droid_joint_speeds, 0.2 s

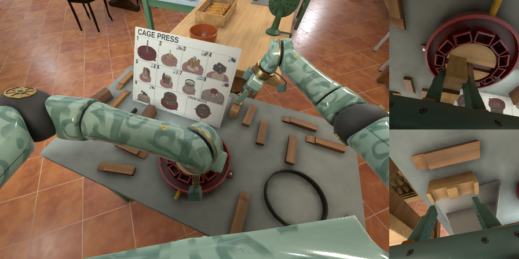R joints 59 30 -46 58 -142 92 110, 614 -266 97, 19 29 -94, -83 56 0, 65. L joints 80 5 -103 114 79 -98 114, 341 -69 124, 32 -17 -93, 50 87 2, 32. Torso joints 386. Base. Camera 122 -10 592, 57 -8 -82, -13 -99 0

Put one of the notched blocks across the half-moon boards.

[0.00, 0.00, 0.00, 0.01, 0.00, 0.00, 0.00, 0.42, -0.19, 0.15, -0.08, -0.07, -0.27, 0.23, -0.23, 0.80, 0.000, 0.000, 0.000, 0.00]
